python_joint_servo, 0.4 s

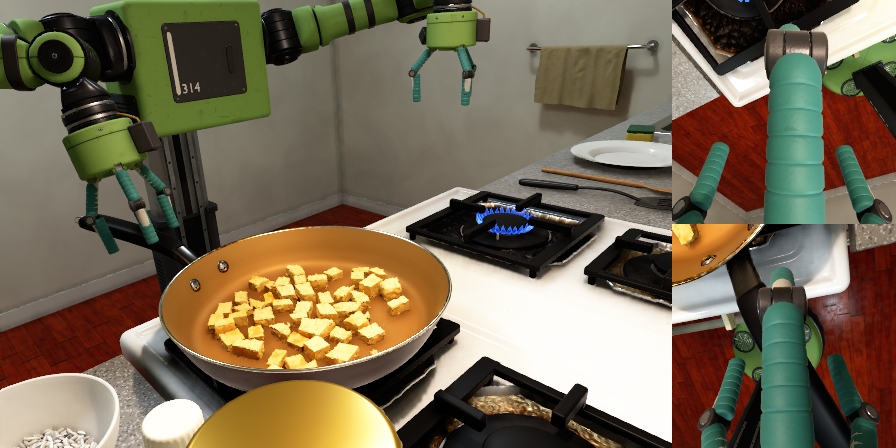R joints 108 83 -112 141 -103 72 -139, 376 -266 119, 30 10 -95, 32 -95 0, 81. L joints 109 56 -96 100 103 -98 45, 468 274 222, 0 0 -100, 0 -100 0, 102. Torso joints 792. Camera 974 -479 350, -69 63 -37, 69 72 -6
right.servo_j([1.892, 1.446, -1.948, 2.458, -1.800, 1.254, -2.425])
right.gripper.move(0.081)
left.servo_j([1.911, 0.977, -1.677, 1.749, 1.791, -1.710, 0.778])
left.gripper.move(0.102)
torso.move(0.792)

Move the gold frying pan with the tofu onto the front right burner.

right.servo_j([2.072, 1.511, -1.735, 2.491, -1.476, 1.502, -2.481])
left.servo_j([1.911, 0.977, -1.677, 1.750, 1.791, -1.711, 0.779])
